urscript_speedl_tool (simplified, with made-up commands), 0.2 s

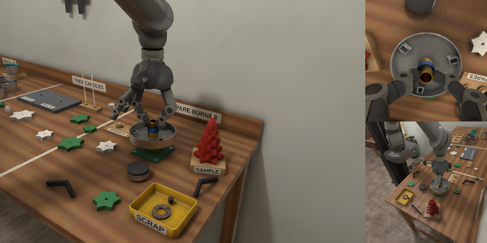R -71 330 693, 0 100 0, -94 0 33, 17, tips 0 -21 175, 30 112 167, 0 19 177, -30 113 166. Camera 1239, 2 43 90, 100 -5 0

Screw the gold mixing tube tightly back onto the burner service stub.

speedl(in_tool([-0.003, 0.000, 0.000, -0.01, 0.01, 2.00]), a=5)
rq_move(251)
set_thumb([0.000, 0.000, 0.000])
set_index([0.000, -0.024, 0.015])
set_middle([0.000, 0.000, 0.000])
set_ring([0.000, -0.024, 0.016])
